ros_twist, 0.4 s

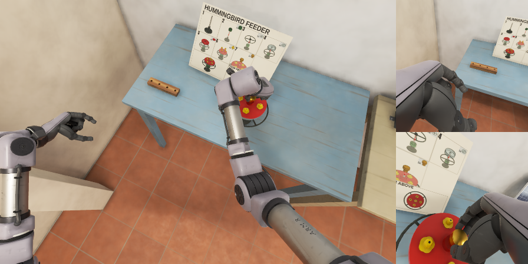R 594 -287 184, 1 1 -100, 42 -91 0, 25, tips 14 24 124, 22 64 126, 5 64 125, -12 42 56, -28 39 51. L 520 331 227, -9 -61 -78, -99 0 11, 31, tips 15 -15 125, 23 -79 126, 5 -43 74, -11 -40 66, -27 -38 59. Base. Camera 215 -8 855, 36 -5 -93, -15 -99 0

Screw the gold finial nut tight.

right_twist: {linear: {x: -0.001, y: -0.002, z: -0.001}, angular: {x: 0.01, y: 0.01, z: -1.88}}
right_gripper: {position: 0.010}
right_thumb: {thumb_x: 0.000, thumb_y: 0.000, thumb_z: 0.000}
right_index: {index_x: 0.000, index_y: 0.000, index_z: 0.000}
right_middle: {middle_x: 0.000, middle_y: 0.000, middle_z: 0.000}
right_ring: {ring_x: 0.000, ring_y: 0.000, ring_z: 0.000}
right_little: {little_x: 0.000, little_y: 0.000, little_z: 0.000}
left_twist: {linear: {x: 0.000, y: 0.000, z: 0.000}, angular: {x: 0.00, y: 0.00, z: 0.00}}
left_gripper: {position: 0.032}
left_thumb: {thumb_x: 0.000, thumb_y: 0.000, thumb_z: 0.000}
left_index: {index_x: 0.000, index_y: 0.000, index_z: 0.000}
left_middle: {middle_x: 0.000, middle_y: 0.000, middle_z: 0.000}
left_ring: {ring_x: 0.000, ring_y: 0.000, ring_z: 0.000}
left_little: {little_x: 0.000, little_y: 0.000, little_z: 0.000}
cmd_vel: {linear: {x: 0.000, y: 0.000}, angular: {z: 0.000}}
